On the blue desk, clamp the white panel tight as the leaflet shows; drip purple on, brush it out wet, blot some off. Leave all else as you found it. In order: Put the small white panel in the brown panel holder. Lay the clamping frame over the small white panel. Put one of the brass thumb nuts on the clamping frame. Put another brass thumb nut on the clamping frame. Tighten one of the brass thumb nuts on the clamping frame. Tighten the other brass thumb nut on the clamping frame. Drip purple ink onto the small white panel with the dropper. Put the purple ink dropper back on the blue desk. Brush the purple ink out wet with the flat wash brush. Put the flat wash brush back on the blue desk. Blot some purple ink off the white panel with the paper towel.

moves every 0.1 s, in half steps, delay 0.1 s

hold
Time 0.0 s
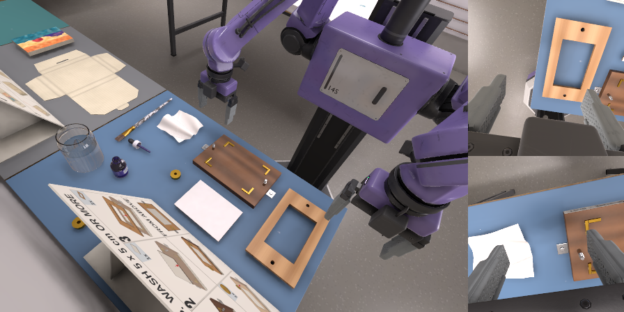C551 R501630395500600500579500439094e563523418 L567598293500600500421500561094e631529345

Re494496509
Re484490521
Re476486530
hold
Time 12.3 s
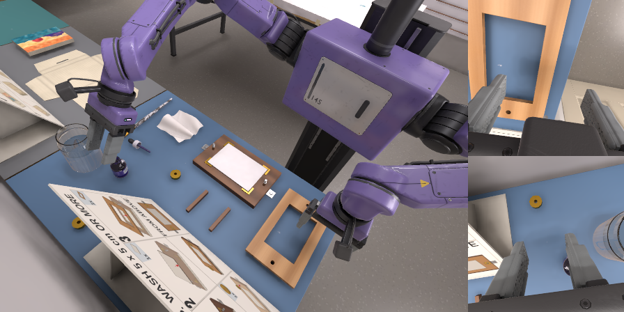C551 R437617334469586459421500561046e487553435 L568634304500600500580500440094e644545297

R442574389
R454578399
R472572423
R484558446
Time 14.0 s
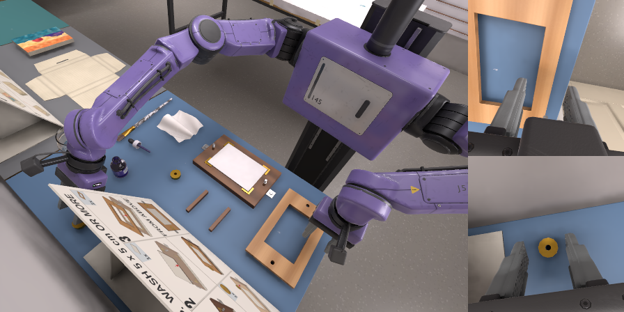C551 R426641311469585458420500560046e489578402 L568640303500600500580500441048e642546296

R502548498 L500548502
R502530500500500502500 L502530502
R500514500 L500516500500500500500
L502506500
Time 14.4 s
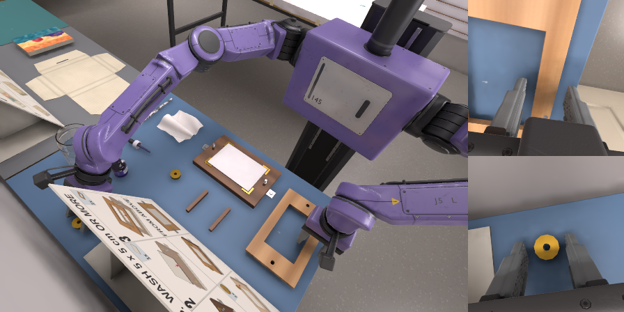C551 R426650311469585458420500560046e490583401 L567649304500600500580500441048e638550293

hold
R500500500500500500460 L500500500500500500460
R500500500500500500460 L500498500500500500460
R500500500500500500466 L500498500500500500464
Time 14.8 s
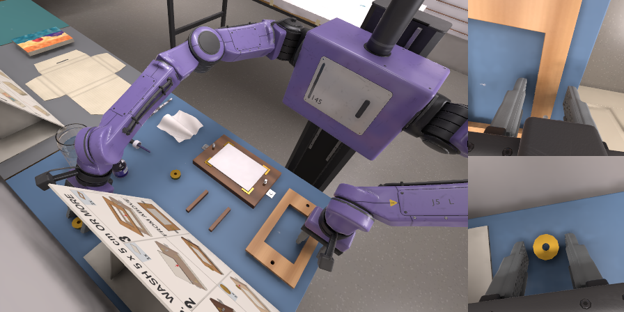C551 R426651311468585458420500560034e490583401 L568650304500600500580500441036e638550293

hold
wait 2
Le508516491
L500500502e518540479
Le528562469
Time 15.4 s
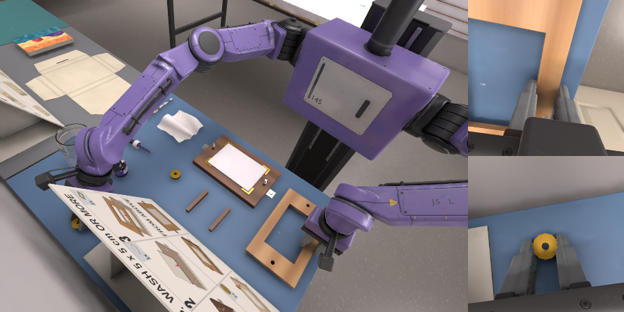C551 R426651311468585458420500560027e490583401 L568650304500600500580499440024e638551293

Le531572467
Le530576469
Le530576473
R500496502 L500496500e522568480
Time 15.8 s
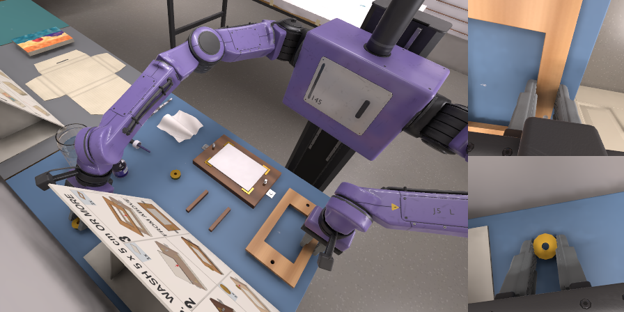C551 R426651311468585458420500560027e490583401 L568650304500600500580500440024e643562288

R501484504 L497486504e514540489
R500466508 L494470511500498500500
R502434521 L484446530500486500500
R505410538e481432557 L474430548500474500500
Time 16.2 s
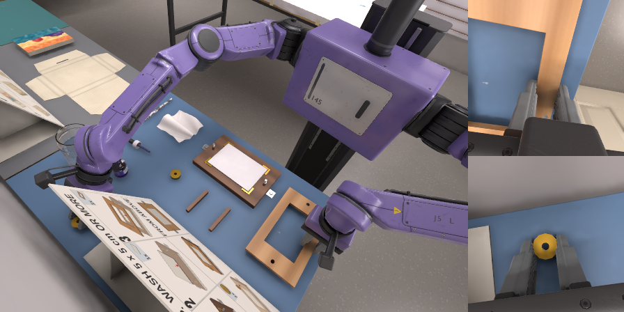C551 R426649311468585458420499560027e489581402 L567648304500600500581500441024e645570285

R511396561500502500500 L464428568500454500500
R519398579 L458438581502440500500
R533408594500504500500 L452452591502430500500e429438531
R550424599 L449462594502426500500e423440538
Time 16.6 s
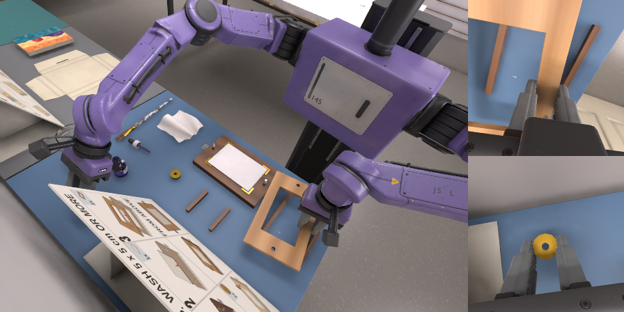C551 R427633319467584458420499561027e486568414 L562637314500600499592499460024e638560288

R573442596 L448470598500426500500e418442547
R593460587502502498500 L448476598500426502500e416442555
R611482570502504498500 L448482600500426502500e416446563
R618502551 L446488600502424502500e417450570
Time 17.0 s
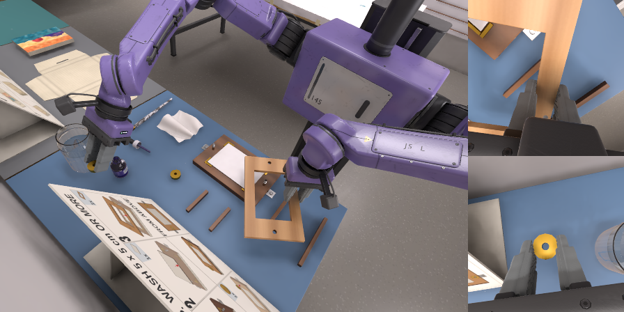C551 R438622336466584458421499562027e486554434 L553632330501600500600499503024e624550296

R618526531 L446494600502424500500e418456576
R605540516502502498500 L446500600502424502500e421462582
R577544505 L446506600502426502500
R549538499 L446512600500430502500
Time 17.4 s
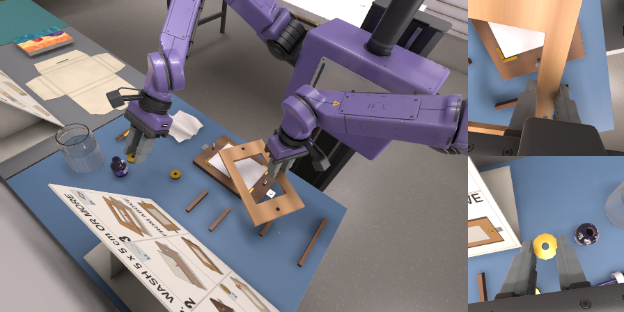C551 R457625343465584459422499563027e490547442 L544630347501600500589499546024e610542308

R525522499 L446520598502440500500
L450530592500452500500e428506578
L456538579502470502500e436524555
L468542561e448530539
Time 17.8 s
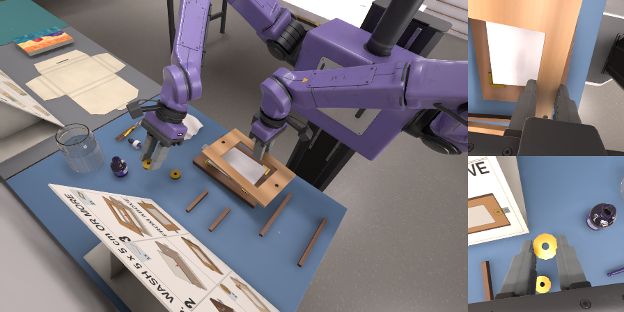C551 R463629343466585460423499564027e491546440 L534634365501600500564499577024e594540326

L479536537e465526524
L488528520e477516514
Le489508506
R500500500
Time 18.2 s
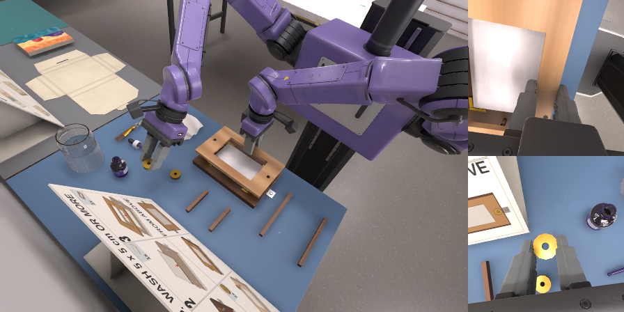C551 R463629343466585460423499563027e491546440 L530640372501600501561499579024e590543329

hold
hold
hold
L500506498
L500512498
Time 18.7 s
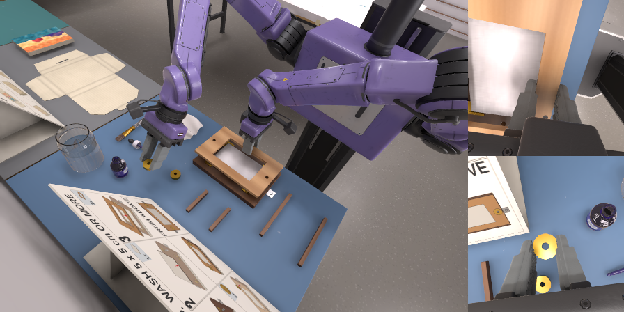C551 R463630343466585460423499563027e491546440 L530641372500600501561499579024e589544329

L500518498
L500520498
L500518500
L500514500
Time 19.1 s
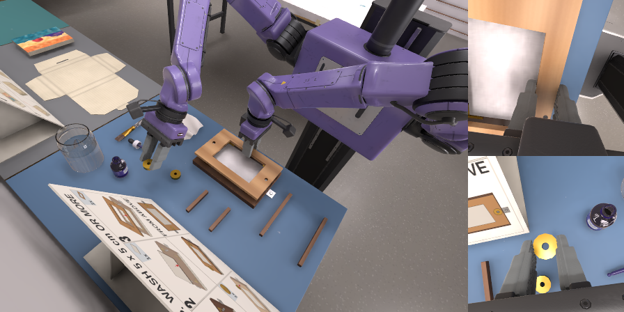C551 R463630343466585460423499563027e491546440 L530643372500600501561499579024e588545329

L502508502
hold
L502502500
hold
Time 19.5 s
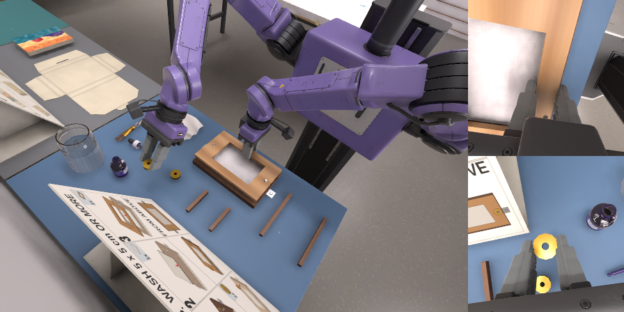C551 R463630343466585460423499563027e491546440 L530645372500600501561499579024e587545330

L501502496
L498500498
L498500500498498500500
hold
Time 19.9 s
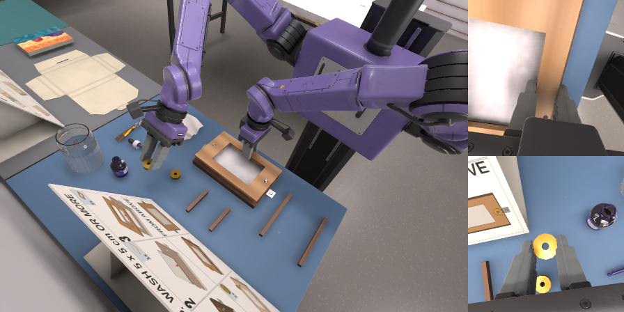C551 R463630343466585460423499563027e491546440 L530646371500600501561499579024e587546330

L500500502
hold
L502502500
hold
